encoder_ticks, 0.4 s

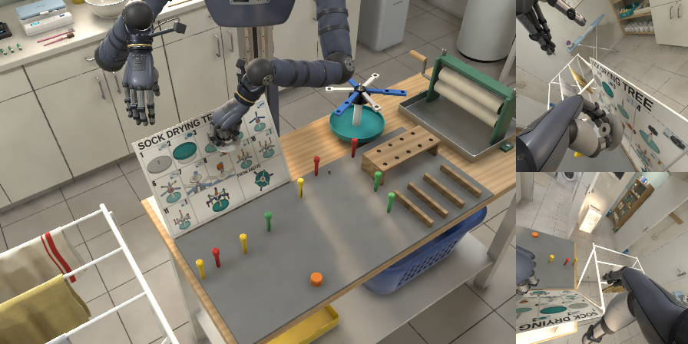R joints 46 37 -23 116 39 -105 34, 546 -241 1234, 0 0 -100, 100 0 0, 96, tips 15 -12 123, 21 106 124, 4 106 125, -13 107 122, -28 104 102. L joints 45 8 -47 91 49 -79 -14, 520 -65 1093, 0 1 -100, -38 92 1, 20, tips 15 -29 124, 24 -64 125, 6 -64 125, -10 -43 56, -22 -42 51. Torso joints 895. Base. Camera 1545 79 1984, -71 -5 -71, -1 100 -5
2570,2466,1784,3365,2489,851,2439,96,15,-12,123,21,106,124,4,106,125,-13,107,122,-28,104,102,2557,2141,1517,3085,2604,1144,1894,20,15,-29,124,24,-64,125,6,-64,125,-10,-43,56,-22,-42,51,895,0,0,2048

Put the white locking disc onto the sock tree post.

2571,2463,1781,3366,2486,849,2442,96,15,-12,123,21,106,124,4,106,125,-13,107,122,-28,104,102,2556,2144,1518,3088,2605,1144,1893,5,15,-40,121,23,-57,123,6,-58,123,-10,-43,56,-21,-42,51,895,0,0,2092
